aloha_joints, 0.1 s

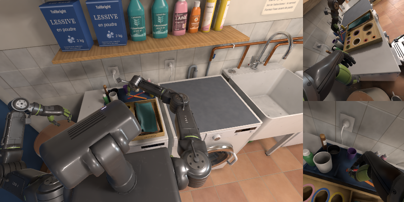R joints 86 12 -85 59 62 -56 66, 685 3 89, 4 34 -94, 99 -11 0, 0, tips 15 37 125, 16 56 126, 7 45 64, -10 42 57, -22 41 52. L joints 50 61 -21 84 98 -98 -52, 463 388 133, -1 0 -100, -38 92 0, 42, tips 15 -19 125, 21 -75 125, 4 -76 126, -13 -76 122, -27 -77 110. Torso joints 377. Base. Camera -106 -72 788, 69 -8 -72, -16 -99 -5
[0.873, 1.066, -0.362, 1.466, 1.711, -1.715, -0.901, 0.43, 0.015, -0.019, 0.125, 0.021, -0.075, 0.125, 0.004, -0.076, 0.126, -0.013, -0.076, 0.122, -0.027, -0.077, 0.110, 1.493, 0.212, -1.476, 1.030, 1.075, -0.972, 1.156, 0.00, 0.015, 0.037, 0.125, 0.016, 0.056, 0.126, 0.007, 0.045, 0.064, -0.010, 0.042, 0.057, -0.022, 0.041, 0.052, 0.377, 0.000, 0.000, 0.000]

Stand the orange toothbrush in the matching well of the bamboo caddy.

[0.873, 1.066, -0.362, 1.465, 1.711, -1.715, -0.901, 0.43, 0.015, -0.019, 0.125, 0.021, -0.075, 0.125, 0.004, -0.075, 0.126, -0.013, -0.076, 0.122, -0.027, -0.077, 0.110, 1.484, 0.250, -1.438, 1.060, 1.105, -0.941, 1.146, 0.00, 0.016, 0.046, 0.122, 0.017, 0.047, 0.123, 0.007, 0.045, 0.064, -0.010, 0.043, 0.057, -0.021, 0.041, 0.052, 0.377, 0.000, 0.000, 0.000]
